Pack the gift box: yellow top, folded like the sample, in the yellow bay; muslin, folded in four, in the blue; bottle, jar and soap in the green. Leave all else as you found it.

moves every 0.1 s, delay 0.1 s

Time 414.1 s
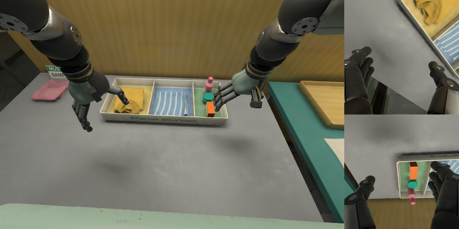C552 R559591335501599514400500500119t500431645i523568647m500568647r477568647e616504282 L448587322501600506579496562123t500571645i523430646m500430647r477430646e383501283 E503552

R518491473496498500500i500506500m500506500r500506500e515499479 L497499493499500500500i500496500m500496500r500496500
R517492475496498500500t500497500e511493477 L497499493i500497500
R515493476496498500500e509494479 L497498494499500500500m500499500
R513493479497498500500 L497498495
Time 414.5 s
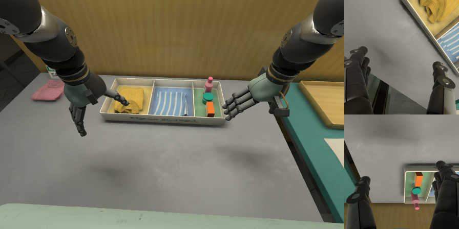C552 R566588324500600508400500497126t500425645i523574647m500574647r477574646e622502272 L447586319501600505579497562126t500575645i523426646m500426647r477425646e382502282 E503552

R512494482498498499500 L498499495
R511495483498499499500 L498500495499500501500
R509496487498499500500 L498499496
R505498493
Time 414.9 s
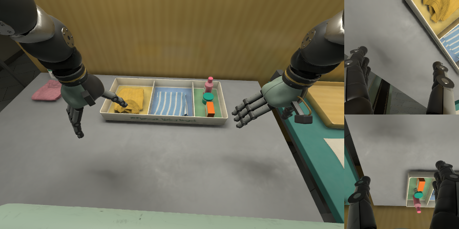C552 R571586317500600506400500495126t500425645i523574647m500574647r477574647e627504266 L446586318500600503579498562126t500576645i523426646m500426647r477425646e381502281 E503552

R501499497
hold
hold
hold
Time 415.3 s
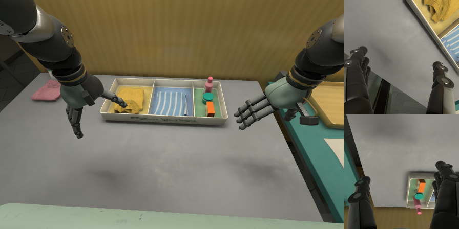C552 R571586316500600505400500494126t500425645i523574647m500574647r477574647e627504265 L446586318500600503579498562126t500576645i523426646m500426647r477425646e381502281 E503552

hold
hold
hold
hold
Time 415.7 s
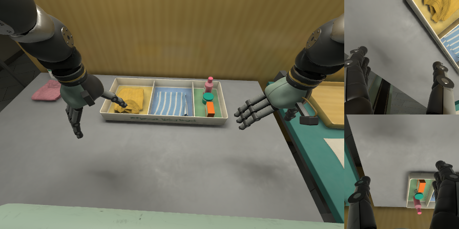C552 R571586317500600505400500494126t500425645i523574647m500574647r477574647e627504266 L446586318500600503579498562126t500576645i523426646m500426647r477425646e381502281 E503552

hold
hold
hold
hold
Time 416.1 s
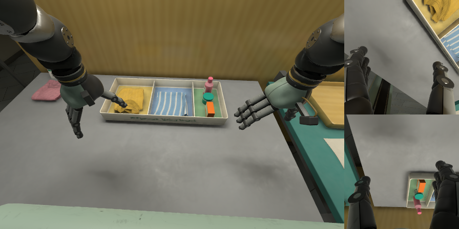C552 R571586317500600505400500494126t500425645i523574647m500574647r477574647e627504266 L446586318500600503579498562126t500576645i523426646m500426647r477425646e381502281 E503552

done
